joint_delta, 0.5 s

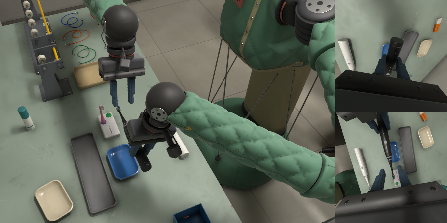R joints 92 15 -79 102 -97 82 -1, 710 204 198, 19 29 -94, 98 -6 18, 34. L joints 71 65 -60 118 82 -86 -47, 726 342 143, 28 -18 -94, 95 -8 30, 27. Torso joints 535. Camera 884 807 869, -30 -58 -76, -89 46 0

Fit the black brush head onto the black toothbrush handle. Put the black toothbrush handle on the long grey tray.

R500500500499500500499500 L497450490421511488468473
